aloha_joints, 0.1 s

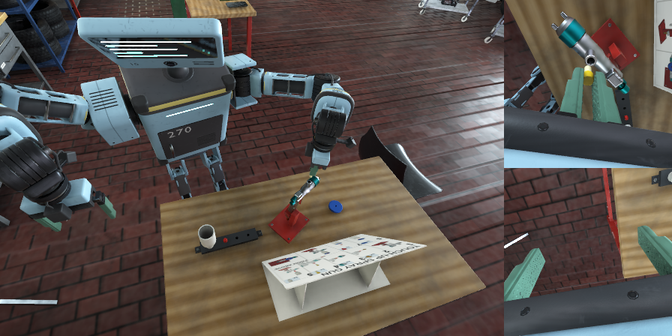R joints -6 134 34 96 -50 89 -142, 437 -359 369, -1 0 -100, 18 98 0, 110. L joints 117 51 -83 95 -83 103 96, 498 302 264, 1 -1 -100, 78 -63 1, 12. Torso joints 473. Base. Camera 846 -139 907, -54 31 -78, 46 89 3
[2.039, 0.895, -1.444, 1.659, -1.446, 1.803, 1.676, 0.11, -0.101, 2.330, 0.596, 1.683, -0.880, 1.556, -2.479, 1.00, 0.473, 0.000, 0.000, 0.000]

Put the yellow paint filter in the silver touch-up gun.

[2.028, 0.892, -1.447, 1.659, -1.453, 1.792, 1.676, 0.00, -0.102, 2.331, 0.596, 1.682, -0.880, 1.556, -2.480, 1.00, 0.473, 0.000, 0.000, 0.000]
